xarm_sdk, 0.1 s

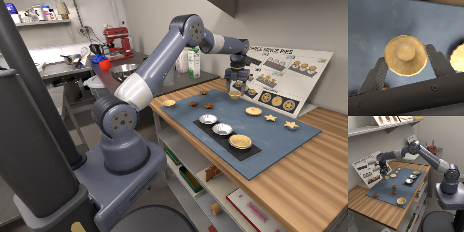R 665 -178 78, -1 0 -100, -2 -100 0, 65. Base. Camera -183 -424 437, 68 54 -49, 58 -81 -9
arm.set_servo_cartesian([664.5, -177.6, 78.1, 179.8, 0.3, -1.4])
arm.set_gripper_position(499)
base.move(0.0, 0.0, 0.0)

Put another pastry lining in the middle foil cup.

arm.set_servo_cartesian([618.9, -185.5, 88.5, 179.9, 0.4, -1.4])
arm.set_gripper_position(494)
